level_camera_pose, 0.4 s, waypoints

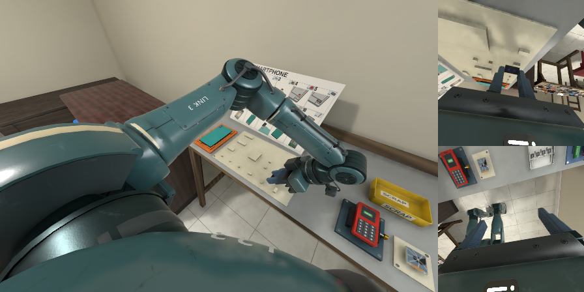R 454 202 -87, 0 100 0, 74 0 -67, 110. L 186 415 292, -47 78 42, -66 1 -75, 28. Base. Camera 460, 0 68 73, 100 0 0
R614550228500600500574500433110 L546604323453578542434501425028 B500500500

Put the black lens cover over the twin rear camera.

L528603358472593525434500425026
